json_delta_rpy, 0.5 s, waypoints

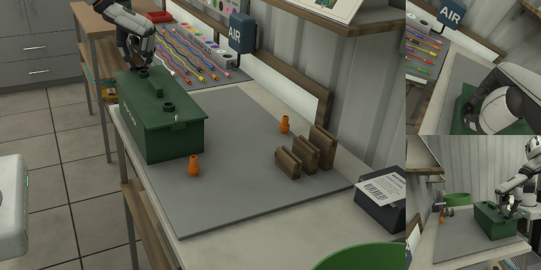R 540 388 160, 0 -1 -100, 96 -26 1, 9, tips 18 45 176, 22 86 178, 10 64 90, -14 60 80, -31 59 72. Base. Camera 321 -763 612, 30 80 -52, 94 -35 0

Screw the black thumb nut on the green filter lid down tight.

{"arm": {"position": {"x": 0.5, "y": 1.7, "z": 0.8}, "rotation": {"roll": -0.2, "pitch": 0.0, "yaw": -10.7}, "grip": 0.00, "thumb": {"thumb_x": 9.0, "thumb_y": 31.0, "thumb_z": -11.0}, "index": {"index_x": 5.0, "index_y": -28.0, "index_z": -11.0}, "middle": {"middle_x": -0.1, "middle_y": 0.1, "middle_z": -0.4}, "ring": {"ring_x": 0.1, "ring_y": 0.7, "ring_z": -1.0}, "little": {"little_x": 0.7, "little_y": -0.2, "little_z": -0.2}}, "base": {"forward": 0.0, "left": 0.1, "turn_left": 0.0}}
